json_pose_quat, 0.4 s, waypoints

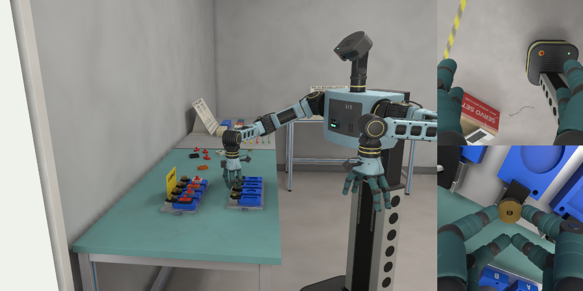R 553 -192 62, 0 -1 -100, -1 100 -1, 20, tips 18 -18 131, 19 18 131, -19 8 128, -19 -7 128. L 373 400 199, 0 0 -100, 0 -100 0, 112, tips 19 66 131, 19 -66 131, -19 -66 131, -19 66 131. Base. Camera 1130 1126 621, -35 -90 -25, -93 37 -3
{"right": {"position": [0.553, -0.192, 0.062], "rotation": [0.002, -0.007, 1.000, -0.003], "gripper": 0.020, "thumb": [0.018, -0.018, 0.131], "index": [0.019, 0.018, 0.131], "middle": [-0.019, 0.008, 0.128], "ring": [-0.019, -0.007, 0.128]}, "left": {"position": [0.373, 0.400, 0.199], "rotation": [0.000, 1.000, 0.001, -0.001], "gripper": 0.112, "thumb": [0.019, 0.066, 0.131], "index": [0.019, -0.066, 0.131], "middle": [-0.019, -0.066, 0.131], "ring": [-0.019, 0.066, 0.131]}, "base": [0.000, 0.000, 0.000]}

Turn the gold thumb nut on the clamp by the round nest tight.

{"right": {"position": [0.541, -0.208, 0.061], "rotation": [0.006, 0.535, 0.845, 0.000], "gripper": 0.006, "thumb": [0.019, -0.013, 0.129], "index": [0.019, 0.013, 0.129], "middle": [-0.019, 0.012, 0.129], "ring": [-0.019, -0.012, 0.129]}}
